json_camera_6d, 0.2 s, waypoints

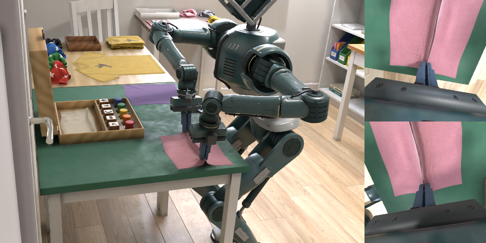R 14 28 1739, -1 97 24, -96 6 -29, 3. L 71 114 1556, -11 83 55, 96 -6 29, 3. Base. Camera 1525, 6 -91 -41
{"right": {"position": [0.014, 0.028, 1.739], "rotation": [0.294, 0.233, -0.927, -0.956, 0.063, -0.287], "gripper": 0.003}, "left": {"position": [0.071, 0.114, 1.556], "rotation": [-0.270, -0.558, 0.784, 0.956, -0.059, 0.287], "gripper": 0.003}, "base": [0.000, 0.000, 0.000]}

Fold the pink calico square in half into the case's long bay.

{"right": {"position": [0.017, -0.037, 1.711], "rotation": [0.295, 0.244, -0.924, -0.955, 0.057, -0.290], "gripper": 0.001}, "left": {"position": [0.075, 0.048, 1.527], "rotation": [-0.274, -0.560, 0.782, 0.954, -0.057, 0.294], "gripper": 0.000}, "base": [0.000, 0.000, 0.000]}
